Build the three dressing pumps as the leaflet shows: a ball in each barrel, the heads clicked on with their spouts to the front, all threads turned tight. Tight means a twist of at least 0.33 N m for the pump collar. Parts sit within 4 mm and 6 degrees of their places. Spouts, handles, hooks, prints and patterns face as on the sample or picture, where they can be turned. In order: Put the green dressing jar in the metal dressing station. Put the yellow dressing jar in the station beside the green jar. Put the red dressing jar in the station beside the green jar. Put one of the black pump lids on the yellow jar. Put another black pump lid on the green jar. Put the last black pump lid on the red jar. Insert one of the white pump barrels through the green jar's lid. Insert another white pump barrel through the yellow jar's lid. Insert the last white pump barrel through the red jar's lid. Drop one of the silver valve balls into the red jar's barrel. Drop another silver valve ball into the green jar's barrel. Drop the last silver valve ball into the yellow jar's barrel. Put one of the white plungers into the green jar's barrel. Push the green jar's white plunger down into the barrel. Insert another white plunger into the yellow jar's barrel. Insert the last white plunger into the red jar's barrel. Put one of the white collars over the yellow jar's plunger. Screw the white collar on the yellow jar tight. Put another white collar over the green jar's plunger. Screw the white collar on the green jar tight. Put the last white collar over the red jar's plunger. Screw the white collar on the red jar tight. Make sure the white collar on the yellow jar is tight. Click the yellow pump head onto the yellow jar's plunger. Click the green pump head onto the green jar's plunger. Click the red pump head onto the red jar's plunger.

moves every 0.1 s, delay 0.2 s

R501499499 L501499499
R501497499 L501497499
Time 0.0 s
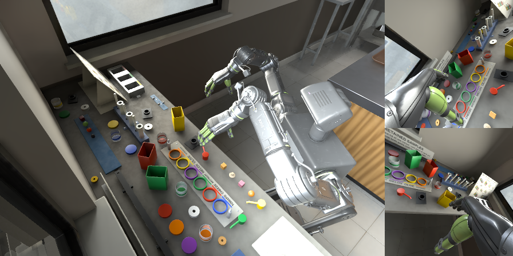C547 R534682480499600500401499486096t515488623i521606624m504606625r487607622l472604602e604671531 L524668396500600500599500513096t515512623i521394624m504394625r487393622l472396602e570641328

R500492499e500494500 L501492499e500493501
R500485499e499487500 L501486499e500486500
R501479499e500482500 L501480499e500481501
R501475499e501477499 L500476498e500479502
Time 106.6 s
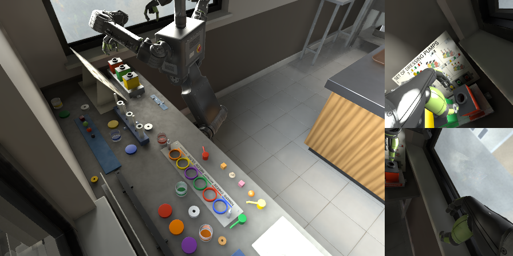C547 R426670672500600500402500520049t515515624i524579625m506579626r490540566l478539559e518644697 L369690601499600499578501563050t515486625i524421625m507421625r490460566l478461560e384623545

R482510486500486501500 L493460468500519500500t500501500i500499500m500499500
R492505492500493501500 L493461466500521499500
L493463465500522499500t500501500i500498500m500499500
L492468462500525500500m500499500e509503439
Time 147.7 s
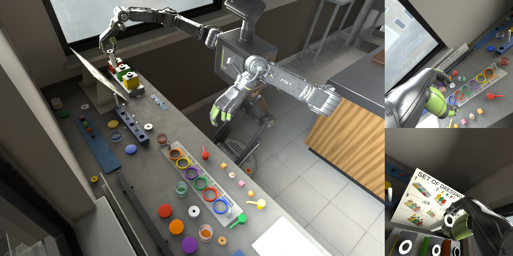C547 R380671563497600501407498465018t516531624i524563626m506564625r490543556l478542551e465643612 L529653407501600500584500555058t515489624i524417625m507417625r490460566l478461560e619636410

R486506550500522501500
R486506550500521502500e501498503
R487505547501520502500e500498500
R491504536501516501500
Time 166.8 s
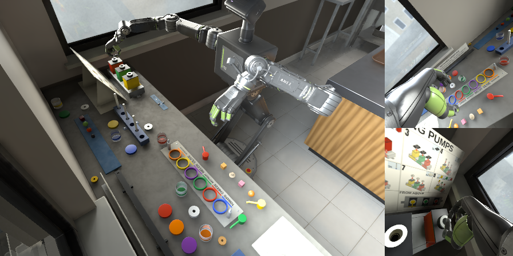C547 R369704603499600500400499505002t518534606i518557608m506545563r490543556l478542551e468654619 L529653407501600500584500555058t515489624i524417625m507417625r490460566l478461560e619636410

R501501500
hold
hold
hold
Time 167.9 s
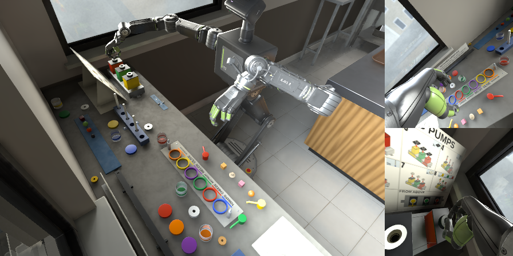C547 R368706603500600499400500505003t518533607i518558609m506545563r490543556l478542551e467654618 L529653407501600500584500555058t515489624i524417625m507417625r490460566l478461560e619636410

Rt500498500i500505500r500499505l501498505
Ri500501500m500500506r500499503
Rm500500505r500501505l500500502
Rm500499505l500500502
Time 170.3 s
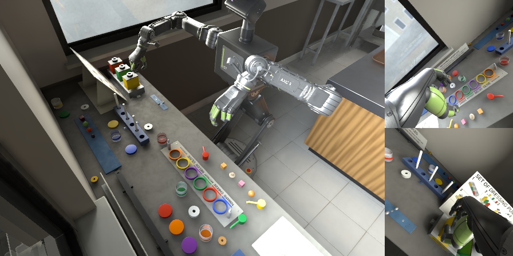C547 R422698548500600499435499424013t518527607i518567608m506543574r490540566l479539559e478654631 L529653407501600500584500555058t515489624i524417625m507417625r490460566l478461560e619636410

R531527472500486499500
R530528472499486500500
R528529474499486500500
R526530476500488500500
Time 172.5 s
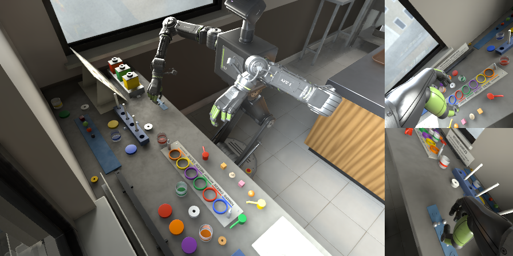C547 R447733523500600499472499404013t518527607i518567608m506543574r490540566l479539559e466658617 L529653407501600500584500555058t515489624i524417625m507417625r490460566l478461560e619636410

R501511500t500505500i500495500
R501508501
R500505501i501495500
Ri501495500
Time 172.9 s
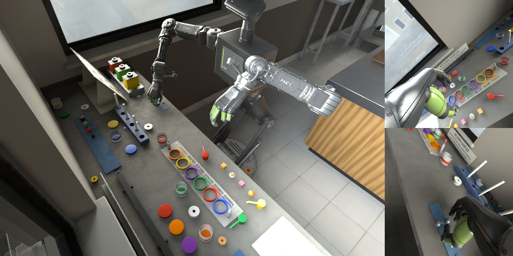C547 R447738523499600499472499404010t518529607i517565608m506543574r490540566l479539559e465660615 L529653407501600500584500555058t515489624i524417625m507417625r490460566l478461560e619636410

Rt500501500i501495500
Rt500502500i500495500
Rt500503500i500495500
Rt500500499i500499499
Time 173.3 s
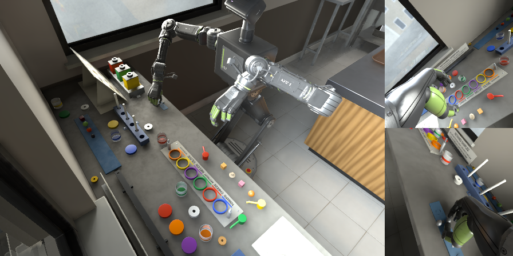C547 R447740523499600499472499404004t518532607i519559608m506543574r490540566l479539559e465661615 L529653407501600500584500555058t515489624i524417625m507417625r490460566l478461560e619636410

Rt500502497i501497497m500500498r500500498l500500498
Rt500505496i501495496m500500497r500500497
Rt501505497m500500497r500500497l501500497
Rt501505498i501494498m500500497r500500497
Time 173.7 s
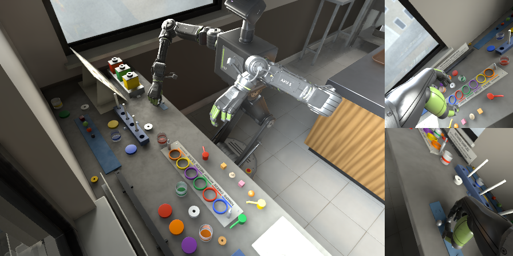C547 R447740523499600499472499404002t518533606i519557607m506543573r490540565l479539558e465661615 L529653407501600500584500555058t515489624i524417625m507417625r490460566l478461560e619636410

Rm500500497r500500497l501501497
R501497501m500500497r500500497
R501489501t500505498m500500497r500500497l500500498
R501478500i501494497m500500497r500501497l500500498
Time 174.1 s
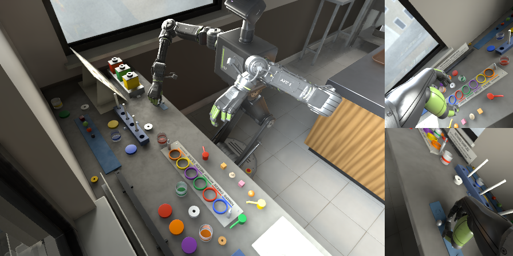C547 R447740523499600499472499404001t518534606i519557608m506543569r490540561l479540555e465661615 L529653407501600500584500555058t515489624i524417625m507417625r490460566l478461560e619636410

R500464501
R498454503m500500497r500501498l500501498
R490453510500501500500
R481457519501503500500
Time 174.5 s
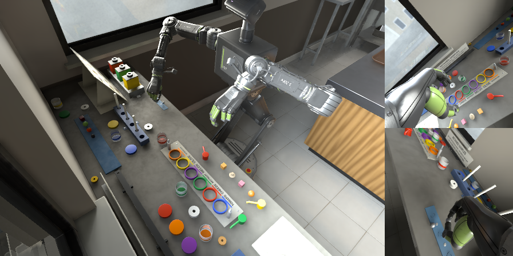C547 R446728523499600499472499404001t518534606i519557608m506543566r491541558l479540553e467658617 L529653407501600500584500555058t515489624i524417625m507417625r490460566l478461560e619636410

R473463525501504500500m500501499r499501499l500501499
R469468529500504500500
R468470530500504500500
R468470530500505500500
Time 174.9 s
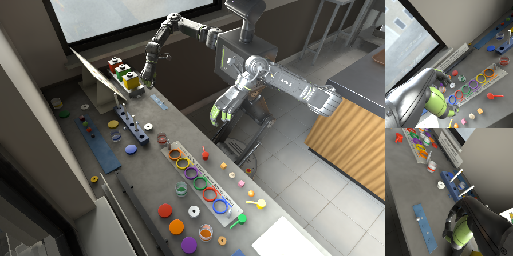C547 R437710532499600500468499405001t518534606i519557608m506544563r490542557l478541551e472655624 L529653407500600500584500555058t515489624i524417625m507417625r490460566l478461560e619636410

R467474531500505500500
R465480533500505500500
R463488535501505500500e501497500
R462495536501505500500e500496499
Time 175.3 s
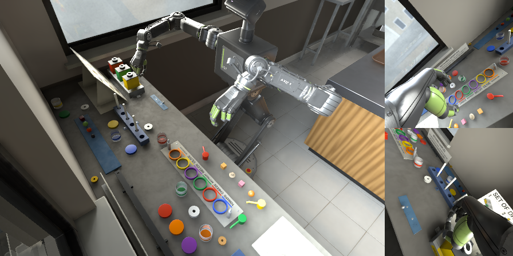C547 R423699546499600499461499408002t518534606i519557608m506544563r490542556l478541551e476654629 L529653407501600500584500555058t515489624i524417625m507417625r490460566l478461560e619636410

R462498536500505500500
R462499536500506500500
R462499536501506501500
R463500536501505501500
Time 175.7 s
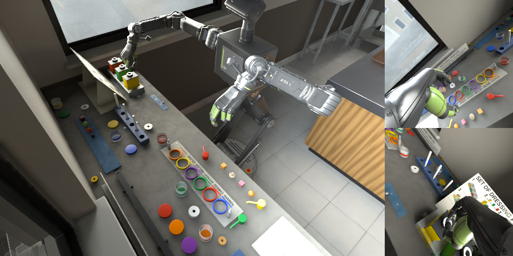C547 R406697562500600499454499411002t518534606i519557608m506544563r490542556l478541551e475653628 L529653407501600500584500555058t515489624i524417625m507417625r490460566l478461560e619636410

R464502534500505501500
R467507531500505500500
R478513521
R491517510501502501500
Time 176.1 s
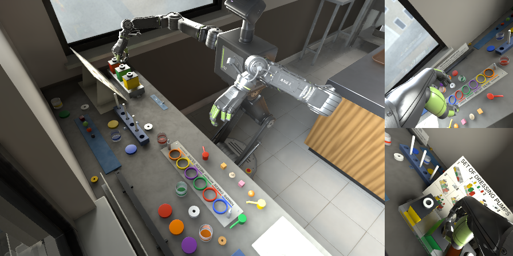C547 R389698577499600499447499415002t518534606i519557608m506544563r490542556l478541551e471653624 L529653407501600500584500555058t515489624i524417625m507417625r490460566l478461560e619636410

R498511504e500500499
hold
hold
hold
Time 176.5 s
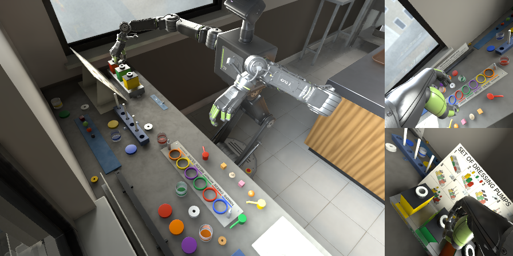C547 R384704582499600500445499417002t518534606i519557608m506544563r490542556l478541551e469654620 L529653407501600500584500555058t515489624i524417625m507417625r490460566l478461560e619636410

hold
hold
R502499499
hold
R502498499
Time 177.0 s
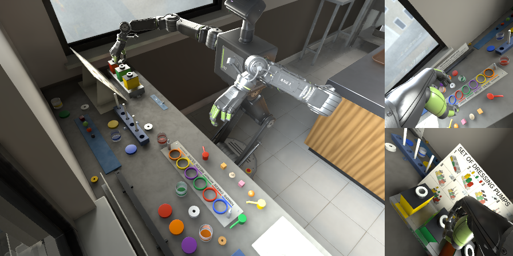C547 R385704581499600500445499417002t518534606i519557608m506544563r490542556l478541551e469654620 L529653407501600500584500555058t515489624i524417625m507417625r490460566l478461560e619636410

hold
hold
hold
R500503500
R499508499
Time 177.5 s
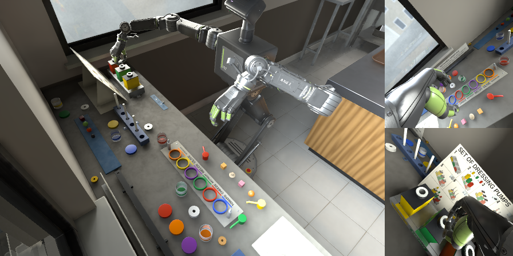C547 R385704581499600500445499417002t518534606i519557608m506544563r490542556l478541551e469654620 L529653407501600500584500555058t515489624i524417625m507417625r490460566l478461560e619636410

R500506499
hold
hold
hold
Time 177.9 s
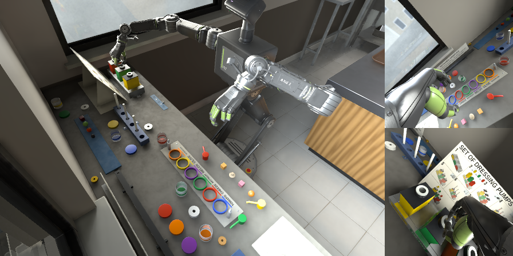C547 R384706581499600500445499417002t518534606i519557608m506544563r490542556l478541551e468654620 L529653407501600500584500555058t515489624i524417625m507417625r490460566l478461560e619636410

hold
R501499500t500502499i500497498
Rt499500500i500499500
Rt500498500i500502500
R501499500t500496500i500504500
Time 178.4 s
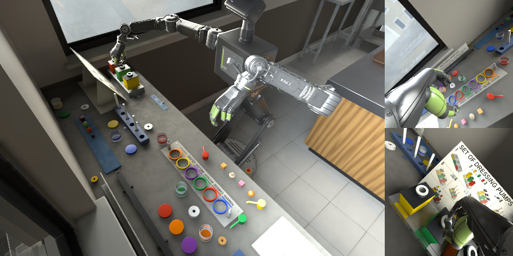C547 R384706581499600500445499417002t518534606i518557608m506544563r490542556l478541551e468654620 L529653407501600500584500555058t515489624i524417625m507417625r490460566l478461560e619636410

Rt500491501i499509499m500499503r500499502l500499501
Ri499509499m500500506l501497503
Rt500497500i499505500m500500506r500499506l500498505
Rt500501499m500500506r500499504l500499503
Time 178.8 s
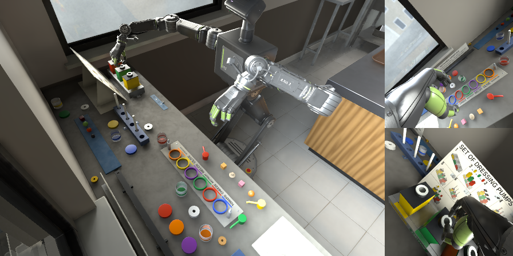C547 R384706581499600500445499417012t517527607i518564608m506544565r490541557l478541552e468654620 L529653407501600500584500555058t515489624i524417625m507417625r490460566l478461560e619636410

Rm500500505l500500502
Rm500500504r500500502l501500502
Rr500500502
Rr500500502l501500502
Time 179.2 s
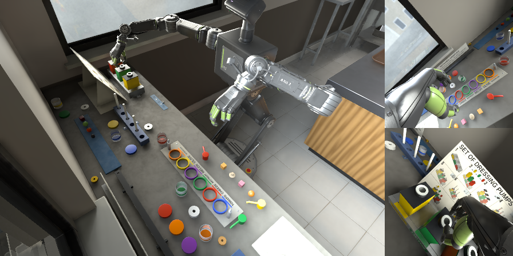C547 R384706581499600500445499417014t517526606i517567608m506544573r490540562l478539556e468654620 L529653407501600500584500555058t515489624i524417625m507417625r490460566l478461560e619636410

Rr500500502l500500502
R502497500r500500502
R502489500r500500502
R504479498
R516477489499501500500l501500501
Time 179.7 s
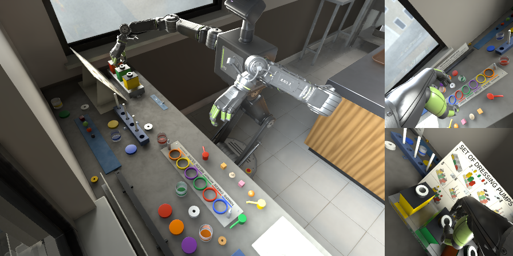C547 R384706581499600500445500417014t517527606i517567608m506544574r490540565l478539559e468654620 L529653407501600500584500555058t515489624i524417625m507417625r490460566l478461560e619636410

R530479478500502500500
R539486471500502500500
R543494468500502500500
R545499467500503499500
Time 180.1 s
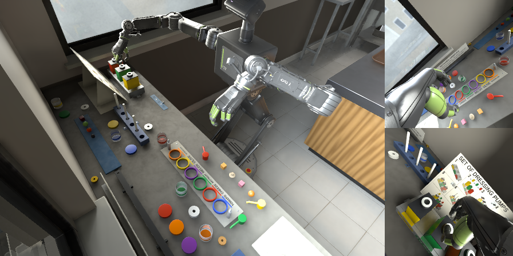C547 R392697574499600500443499418014t517527606i517567608m506544574r490540566l479539560e472653625 L529653407501600500584500555058t515489624i524417625m507417625r490460566l478461560e619636410

R544499466500503499500
R544500467499503499500
R545501467499503500500
R544505468500503500500
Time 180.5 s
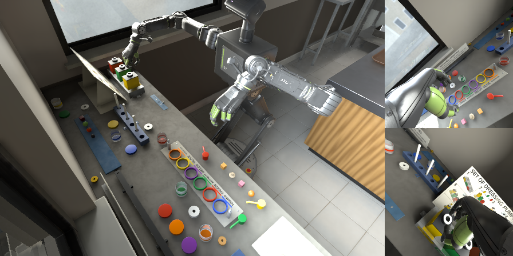C547 R411697560499600500440500420014t517527606i517567608m506544574r490540566l479539560e478655631 L529653407501600500584500555058t515489624i524417625m507417625r490460566l478461560e619636410

R543512469500502499500
R541519470500502499500e496498495
R539524471499503500500e493498492
R538526471499503500500e489498489
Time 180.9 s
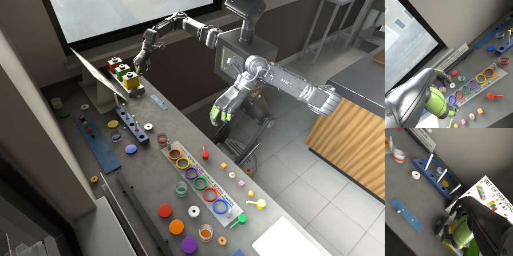C547 R430701545499600500437500423014t517527606i517567608m506544574r490540566l479539560e479655632 L529653407501600500584500555058t515489624i524417625m507417625r490460566l478461560e619636410

R538528473e485499484
R536528474500502500500
R532530477500503500500
R523532484
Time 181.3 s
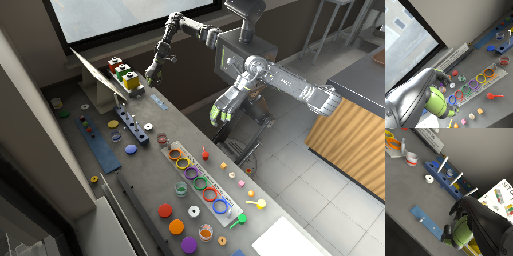C547 R446713533499600500434499425014t517527606i517567608m506544574r490540566l479539560e474654627 L529653407501600500584500555058t515489624i524417625m507417625r490460566l478461560e619636410

R512533492
R505530498
R502524501499500500500
R501514502
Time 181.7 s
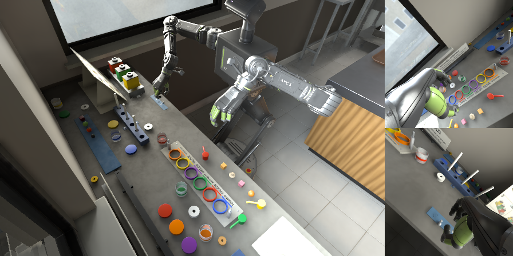C547 R454728526499600501433500426014t517527606i517567608m506544574r490540566l479539560e467657619 L529653407501600500584500555058t515489624i524417625m507417625r490460566l478461560e619636410

hold
hold
R500499500
hold
hold
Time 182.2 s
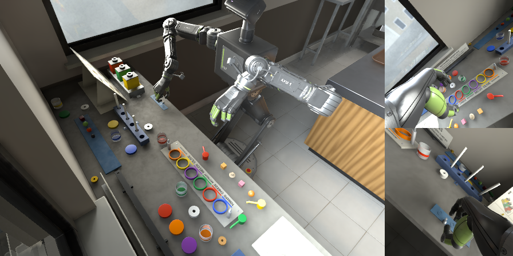C547 R454733526499600500433499426014t517527606i517567608m506544574r490540566l479539560e467660618 L529653407501600500584500555058t515489624i524417625m507417625r490460566l478461560e619636410

hold
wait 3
R500499502
hold
hold
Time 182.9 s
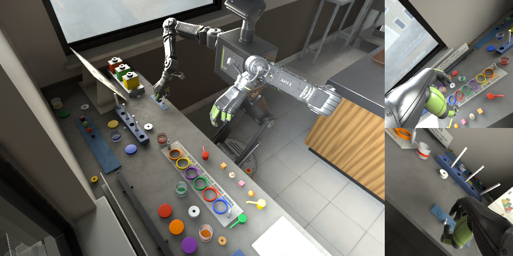C547 R454733526499600500433499426014t517527606i517567608m506544574r490540566l479539560e467660617 L529653407501600500584500555058t515489624i524417625m507417625r490460566l478461560e619636410

hold
R500505500
R499510500
R500512500e497502496
R500511500t500505500i501495500e497501496
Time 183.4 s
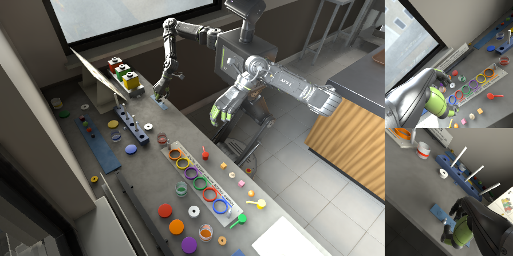C547 R454734526499600500433499426014t517527606i517567608m506544574r490540566l479539560e467660617 L529653407501600500584500555058t515489624i524417625m507417625r490460566l478461560e619636410

R500508500
R501505501i500495500
R501502501i500495500
Rt500501500i500495500
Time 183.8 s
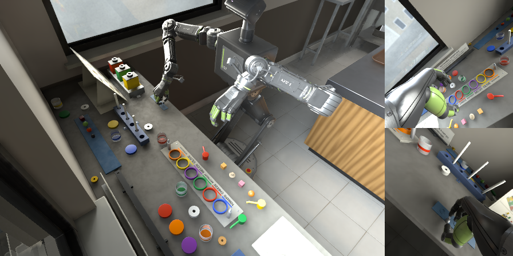C547 R453739526499600500433499426009t517530606i518564608m506544574r490540566l479539560e465661616 L529653407501600500584500555058t515489624i524417625m507417625r490460566l478461560e619636410

Rt500502500i501495500
Rt500503500i501495500
Rt500500499i500499499
Rt500502499i500497498m500500499r500500499l500500499
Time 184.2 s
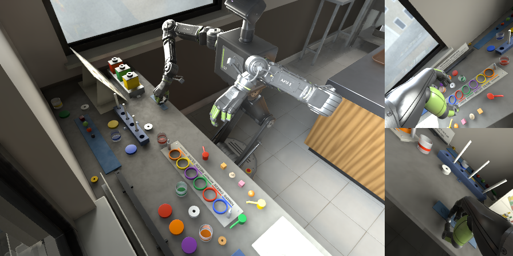C547 R453740526499600500433499426004t517532606i518559608m507544574r490540566l479539560e465662615 L529653407501600500584500555058t515489624i524417625m507417625r490460566l478461560e619636410

Rt501504497i501495496m500500497r500500497l500500497
Rt501506497l501500497
Ri501494497m500500497r500500497
Rt500505498m500500497r500500497l501501497
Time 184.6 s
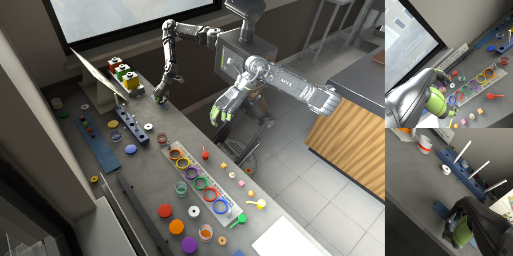C547 R453740526499600500433499426002t517533606i518557608m507544573r490540565l479539559e465662615 L529653407501600500584500555058t515489624i524417625m507417625r490460566l478461560e619636410

R501497500m500500497
R501489500m500500497r500500497l500500498
R501478501m500500497r500500497l500500498
R500464502
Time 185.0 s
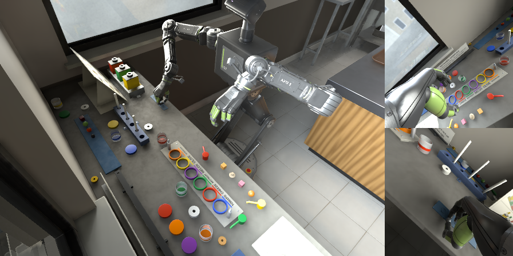C547 R454740526499600500433499426001t518534606i518557608m507544569r490540561l479540555e465662615 L529653407501600500584500555058t515489624i524417625m507417625r490460566l478461560e619636410

R497453503m500500497r500501497l500501498
R488453508
R478458514500501499500
R468464520m500501498r499501499l500501499
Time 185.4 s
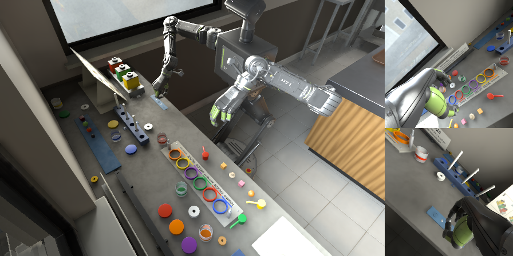C547 R453725527499600500433499426001t518534606i518557608m507544565r490540558l479540553e468657620 L529653407501600500584500555058t515489624i524417625m507417625r490460566l478461560e619636410

R463469523
R462471524
R462472524r500502499
R462474525
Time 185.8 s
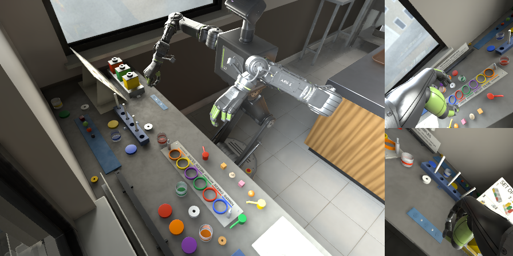C547 R440709535500600499432499427002t518534606i518557608m507545563r490541557l478541551e474654627 L529653407501600500584500555058t515489624i524417625m507417625r490460566l478461560e619636410

R460478526
R458486527
R457494528e498495496
R458502527500501501500
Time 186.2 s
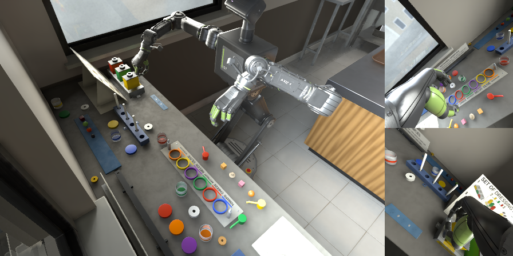C547 R423698546500600499432500427002t518534606i518557608m507545562r490543556l478541551e477654630 L529653407501600500584500555058t515489624i524417625m507417625r490460566l478461560e619636410

R462507524
R476515516
R489517508
R498511503
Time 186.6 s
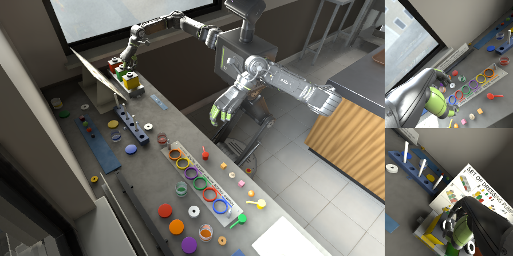C547 R404698557500600499431499427002t518534606i518557608m507545562r490543556l478541551e475653628 L529653407501600500584500555058t515489624i524417625m507417625r490460566l478461560e619636410

R501503501
hold
hold
hold
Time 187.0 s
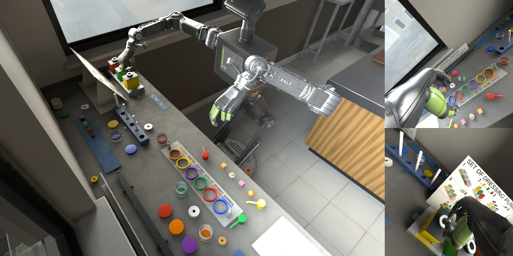C547 R401704559499600499431499427002t518534606i518557608m507545562r490543556l478541551e474653627 L529653407501600500584500555058t515489624i524417625m507417625r490460566l478461560e619636410

hold
R502499499
hold
hold
hold
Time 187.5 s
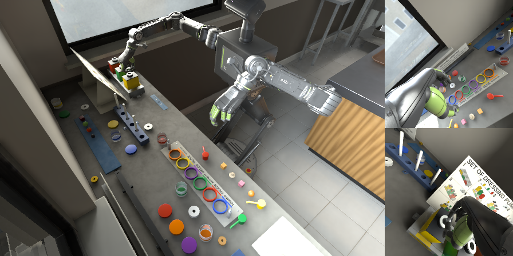C547 R401704559499600499431499427002t518534606i518557608m507545562r490543556l478541551e474654627 L529653407501600500584500555058t515489624i524417625m507417625r490460566l478461560e619636410

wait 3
R500504500
R498508500501500500500
R499506500
hold
